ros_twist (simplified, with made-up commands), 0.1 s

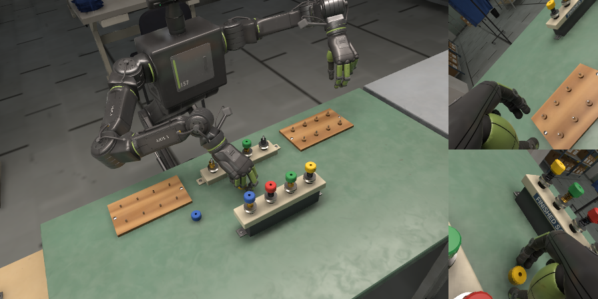R 559 -125 21, -1 -1 -100, 92 40 -1, 36, tips 15 21 125, 23 72 125, 6 72 125, -10 41 66, -21 38 59. L 489 312 150, 0 0 -100, -93 36 0, 37, tips 16 -21 124, 23 -73 126, 6 -73 125, -10 -40 66, -21 -39 59. Base. Camera 1113 -468 743, -65 35 -67, 55 83 -10

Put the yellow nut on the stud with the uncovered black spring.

right_twist: {linear: {x: 0.001, y: -0.001, z: -0.012}, angular: {x: 0.00, y: 0.00, z: 0.00}}
right_gripper: {position: 0.036}
right_thumb: {thumb_x: 0.000, thumb_y: 0.000, thumb_z: 0.000}
right_index: {index_x: 0.000, index_y: 0.000, index_z: 0.000}
right_middle: {middle_x: 0.000, middle_y: 0.000, middle_z: 0.000}
right_ring: {ring_x: 0.000, ring_y: 0.000, ring_z: 0.000}
right_little: {little_x: 0.000, little_y: 0.000, little_z: 0.000}
left_twist: {linear: {x: 0.000, y: 0.000, z: 0.000}, angular: {x: 0.00, y: 0.00, z: 0.00}}
left_gripper: {position: 0.037}
left_thumb: {thumb_x: 0.000, thumb_y: 0.000, thumb_z: 0.000}
left_index: {index_x: 0.000, index_y: 0.000, index_z: 0.000}
left_middle: {middle_x: 0.000, middle_y: 0.000, middle_z: 0.000}
left_ring: {ring_x: 0.000, ring_y: 0.000, ring_z: 0.000}
left_little: {little_x: 0.000, little_y: 0.000, little_z: 0.000}
cmd_vel: {linear: {x: 0.000, y: 0.000}, angular: {z: 0.00}}
